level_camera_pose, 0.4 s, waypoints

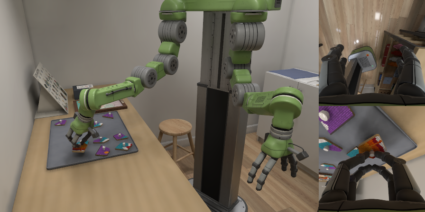R -364 530 943, -41 87 28, -56 0 -83, 8, tips 18 -11 146, 18 13 146, -18 7 145, -18 -7 145. L 356 504 653, 0 100 0, -91 0 -41, 126, tips 18 74 147, 18 -74 147, -18 -74 147, -18 74 147. Base. Camera 601, 0 37 93, 100 1 0
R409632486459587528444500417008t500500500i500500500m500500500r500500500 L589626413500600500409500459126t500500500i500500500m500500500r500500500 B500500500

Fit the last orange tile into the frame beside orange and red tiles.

R401628520451587507484500401000t500504498i500494497m500498499r500502499
